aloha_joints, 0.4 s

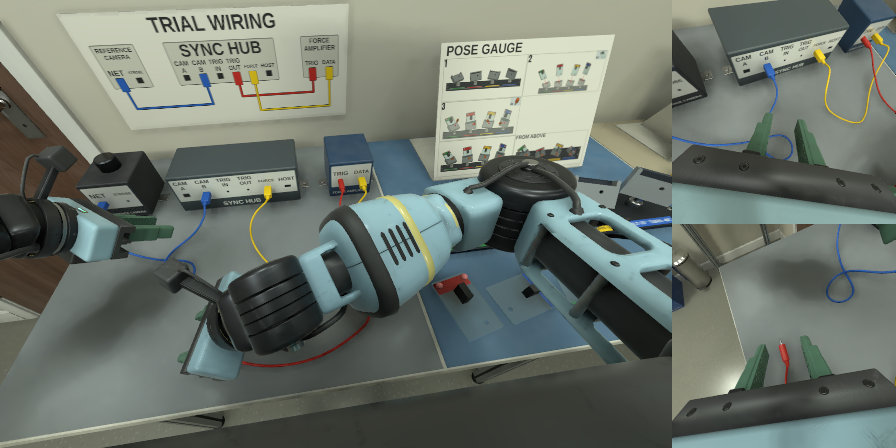R joints 104 7 -94 120 -132 58 43, 331 169 67, 16 66 -73, 97 -22 1, 46. L joints 92 72 -68 127 -111 53 22, 506 251 113, 55 -39 -73, -58 -81 0, 32. Torso joints 409. Base. Head -8 50. Camera 188 -10 460, 63 -9 -77, -14 -99 0
[1.611, 1.263, -1.183, 2.220, -1.942, 0.927, 0.392, 0.29, 1.820, 0.126, -1.637, 2.087, -2.296, 1.009, 0.755, 0.41, 0.409, 0.000, 0.000, 0.000, -0.136, 0.880]

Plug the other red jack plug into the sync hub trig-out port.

[1.609, 1.264, -1.184, 2.221, -1.942, 0.925, 0.391, 0.29, 1.775, 0.124, -1.672, 2.068, -2.345, 0.948, 0.706, 0.41, 0.409, 0.000, 0.000, 0.000, -0.136, 0.880]
